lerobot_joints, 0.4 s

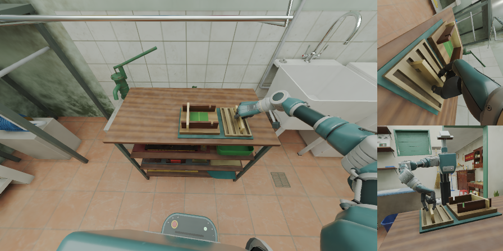R joints 76 50 -91 67 128 -50 -108, 653 -230 57, 45 5 -89, -10 99 0, 5, tips 21 29 125, 21 64 125, 5 34 76, -9 33 68, -19 34 61. Torso joints 680. Base. Camera 129 4 595, 62 7 -78, 11 -99 0
{"j1.pos": 76.0, "j2.pos": 50.0, "j3.pos": -91.4, "j4.pos": 67.0, "j5.pos": 128.3, "j6.pos": -50.3, "j7.pos": -107.8, "grip.pos": 5, "thumb_x.pos": 21.3, "thumb_y.pos": 29.2, "thumb_z.pos": 125.0, "index_x.pos": 21.1, "index_y.pos": 64.1, "index_z.pos": 125.0, "middle_x.pos": 5.2, "middle_y.pos": 34.3, "middle_z.pos": 75.6, "ring_x.pos": -8.9, "ring_y.pos": 32.8, "ring_z.pos": 67.7, "little_x.pos": -19.3, "little_y.pos": 34.2, "little_z.pos": 60.5, "t1.pos": 679.9, "forward.pos": 0.0, "left.pos": 0.0, "turn_left.pos": 0.0}

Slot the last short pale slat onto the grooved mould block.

{"j1.pos": 76.1, "j2.pos": 50.0, "j3.pos": -91.5, "j4.pos": 67.1, "j5.pos": 128.3, "j6.pos": -50.3, "j7.pos": -107.8, "grip.pos": 0, "thumb_x.pos": 20.3, "thumb_y.pos": 38.2, "thumb_z.pos": 125.0, "index_x.pos": 21.2, "index_y.pos": 52.2, "index_z.pos": 120.7, "middle_x.pos": 5.2, "middle_y.pos": 34.3, "middle_z.pos": 75.5, "ring_x.pos": -9.0, "ring_y.pos": 32.8, "ring_z.pos": 67.7, "little_x.pos": -19.1, "little_y.pos": 34.2, "little_z.pos": 60.7, "t1.pos": 679.9, "forward.pos": 0.0, "left.pos": 0.0, "turn_left.pos": 0.0}
